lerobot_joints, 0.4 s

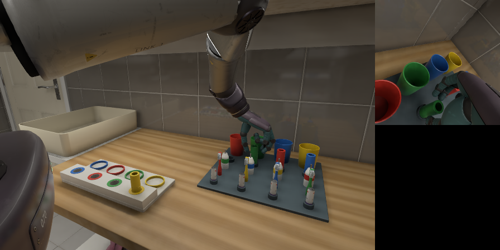R joints -1 78 52 63 80 -66 -77, 697 213 70, 0 0 -100, 85 -53 0, 36, tips 15 21 124, 23 72 125, 6 73 126, -10 40 66, -21 39 59. Torso joints 763. Base. Camera 196 -241 351, 46 84 -29, 87 -49 -3
{"j1.pos": -1.1, "j2.pos": 77.8, "j3.pos": 52.4, "j4.pos": 63.4, "j5.pos": 79.8, "j6.pos": -66.5, "j7.pos": -77.1, "grip.pos": 38, "thumb_x.pos": 15.0, "thumb_y.pos": 21.5, "thumb_z.pos": 124.5, "index_x.pos": 23.3, "index_y.pos": 72.4, "index_z.pos": 125.3, "middle_x.pos": 5.8, "middle_y.pos": 72.7, "middle_z.pos": 125.7, "ring_x.pos": -10.2, "ring_y.pos": 40.2, "ring_z.pos": 65.9, "little_x.pos": -21.5, "little_y.pos": 39.0, "little_z.pos": 59.3, "t1.pos": 763.1, "forward.pos": 0.0, "left.pos": 0.0, "turn_left.pos": 0.0}

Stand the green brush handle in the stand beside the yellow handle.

{"j1.pos": -1.1, "j2.pos": 77.9, "j3.pos": 52.4, "j4.pos": 63.4, "j5.pos": 79.8, "j6.pos": -66.4, "j7.pos": -77.0, "grip.pos": 18, "thumb_x.pos": 16.0, "thumb_y.pos": 30.5, "thumb_z.pos": 124.5, "index_x.pos": 21.3, "index_y.pos": 60.4, "index_z.pos": 125.3, "middle_x.pos": 3.8, "middle_y.pos": 60.7, "middle_z.pos": 125.8, "ring_x.pos": -10.3, "ring_y.pos": 40.2, "ring_z.pos": 66.8, "little_x.pos": -20.9, "little_y.pos": 38.9, "little_z.pos": 59.9, "t1.pos": 763.1, "forward.pos": 0.1, "left.pos": 0.1, "turn_left.pos": 0.0}
